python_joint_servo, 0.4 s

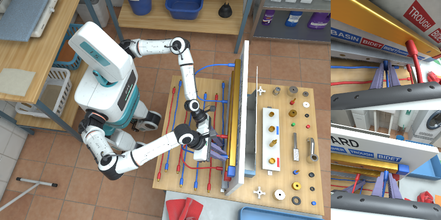R joints 124 33 -106 76 -86 68 -146, 669 -197 1089, 63 7 -77, 16 -99 3, 15. L joints 109 7 -125 85 -131 32 -42, 653 -68 872, 71 -37 -60, 12 -78 62, 15. Torso joints 250. Base. Camera 607 -511 2159, -20 38 -90, 95 31 -8
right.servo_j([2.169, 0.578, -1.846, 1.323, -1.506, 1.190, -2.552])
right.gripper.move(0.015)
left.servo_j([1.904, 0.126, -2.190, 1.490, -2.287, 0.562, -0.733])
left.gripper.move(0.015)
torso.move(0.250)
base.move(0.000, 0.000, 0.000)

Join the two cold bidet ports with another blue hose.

right.servo_j([2.170, 0.505, -1.899, 1.307, -1.635, 1.171, -2.542])
right.gripper.move(0.000)
left.servo_j([1.786, 0.222, -2.104, 1.489, -2.561, 0.559, -0.567])
left.gripper.move(0.000)
